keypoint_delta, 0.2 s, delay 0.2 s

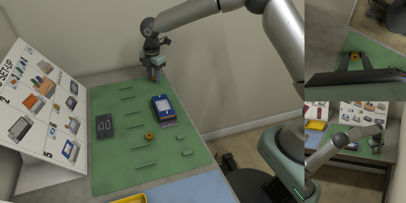R -23 482 697, 0 100 0, 70 0 -71, 36. Camera 498, -4 67 74, 100 6 0

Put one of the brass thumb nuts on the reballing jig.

R500500500513501487486501514
